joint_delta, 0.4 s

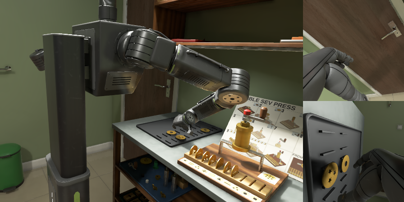R joints 71 35 -116 97 42 -2 -33, 479 -10 903, 63 29 -72, -41 91 1, 42, tips 13 2 105, 12 77 105, 5 37 63, -8 33 56, -18 33 50. L joints 116 131 -86 118 76 -63 10, 294 609 1236, 31 14 -94, -85 -40 -34, 81, tips 13 10 103, 18 -89 104, 3 -90 105, -11 -90 102, -24 -88 86. Torso joints 848. Base. Camera -286 -712 1304, 60 76 -24, 80 -60 6

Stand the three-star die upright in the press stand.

R500493495491496511493499t500501500i500499499r500500500l500500500
